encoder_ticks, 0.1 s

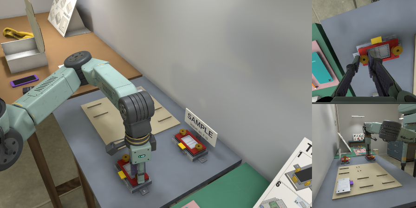R joints -21 96 76 127 76 97 103, 497 -256 54, 0 0 -100, 51 86 0, 22. Torso joints 577. Base. Camera 165 -621 673, 59 54 -59, 68 -73 1
1813,3144,2909,3489,2917,3157,3220,22,577,0,0,2048

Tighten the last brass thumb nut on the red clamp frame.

1812,3149,2911,3488,2913,3152,3562,13,577,0,0,2048
